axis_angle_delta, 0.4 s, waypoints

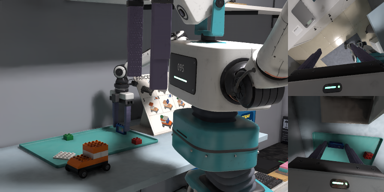R 167 -691 35, 0 0 -100, -40 92 0, 78. L 372 427 428, 0 0 -100, 0 -100 0, 128. Base. Camera 537 1010 507, -26 -95 -18, -96 27 2

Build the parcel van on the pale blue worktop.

right position: 0.0 0.0 0.0; gripper: 5.3
